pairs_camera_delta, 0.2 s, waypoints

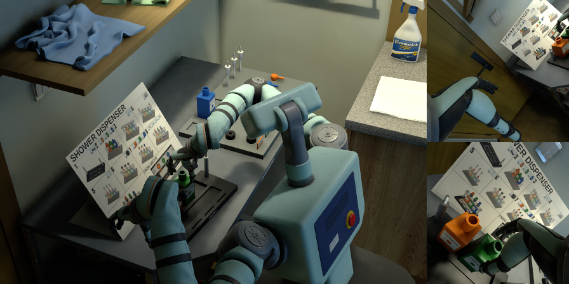R -94 99 1853, 5 78 62, -83 -31 46, 60, tips 13 3 105, 18 75 105, 3 75 105. L -177 210 1389, 2 79 61, 84 32 -45, 81, tips 13 10 103, 18 -89 104, 3 -90 105. Base. Camera 1329, -2 -79 -61

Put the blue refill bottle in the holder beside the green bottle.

R: position x=+1 y=-28 z=-7 grip=+1 thumb thumb_x=+0 thumb_y=+0 thumb_z=+0 index index_x=+0 index_y=+0 index_z=+0 middle middle_x=+0 middle_y=+0 middle_z=+0 | L: position x=+0 y=+0 z=+0 rotation rx=+0.0 ry=+0.0 rz=+0.0 | base forward=+0 left=+0 turn_left=+0.0
